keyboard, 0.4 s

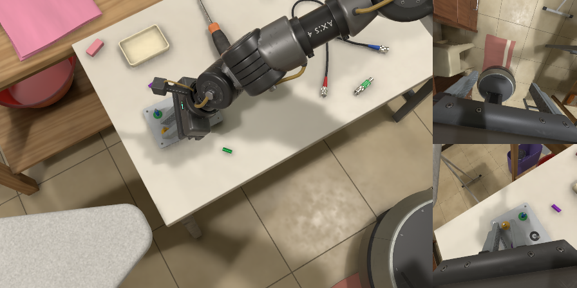R -121 821 299, -57 82 -10, -16 0 99, 22. L 300 724 -232, 0 100 0, -49 0 87, 110. Camera 1671, -2 95 30, 100 2 0

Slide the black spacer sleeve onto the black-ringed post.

R> d8 r28 w3
